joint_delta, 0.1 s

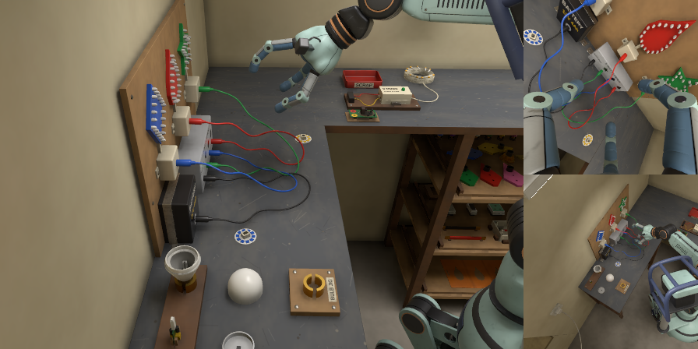R joints -19 -15 95 13 42 37, 503 190 1078, 60 41 -69, 77 -53 35, 89, tips 0 -52 147, 45 26 146, -46 26 146. Torso joints 24. Base. Camera 11 797 1452, 52 -60 -60, -76 -65 0

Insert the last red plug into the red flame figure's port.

done
